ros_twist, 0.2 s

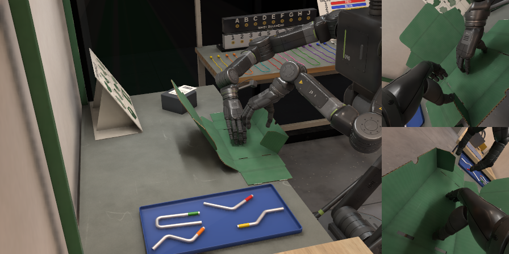R 503 -44 865, 2 3 -100, 3 100 3, 96, tips 15 -13 122, 21 106 124, 4 107 125, -13 107 122, -28 104 102. L 473 89 967, 3 -1 -100, -94 34 -4, 50, tips 15 -14 125, 21 -79 125, 4 -80 125, -12 -80 121, -28 -82 109. Base. Camera 959 1402 1646, -17 -88 -44, -98 21 -6

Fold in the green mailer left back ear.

right_twist: {linear: {x: 0.000, y: 0.000, z: 0.000}, angular: {x: 0.00, y: 0.00, z: 0.00}}
right_gripper: {position: 0.089}
right_thumb: {thumb_x: 0.000, thumb_y: 0.000, thumb_z: 0.000}
right_index: {index_x: 0.000, index_y: 0.000, index_z: 0.000}
right_middle: {middle_x: 0.005, middle_y: -0.006, middle_z: 0.001}
right_ring: {ring_x: 0.000, ring_y: 0.000, ring_z: 0.000}
right_little: {little_x: 0.000, little_y: 0.000, little_z: 0.000}
left_twist: {linear: {x: 0.171, y: 0.133, z: 0.021}, angular: {x: -0.16, y: -0.38, z: 0.19}}
left_gripper: {position: 0.051}
left_thumb: {thumb_x: 0.000, thumb_y: 0.000, thumb_z: 0.000}
left_index: {index_x: 0.000, index_y: 0.000, index_z: 0.000}
left_middle: {middle_x: 0.000, middle_y: 0.000, middle_z: 0.000}
left_ring: {ring_x: 0.000, ring_y: 0.000, ring_z: 0.000}
left_little: {little_x: 0.000, little_y: 0.000, little_z: 0.000}
cmd_vel: {linear: {x: 0.000, y: 0.000}, angular: {z: 0.00}}
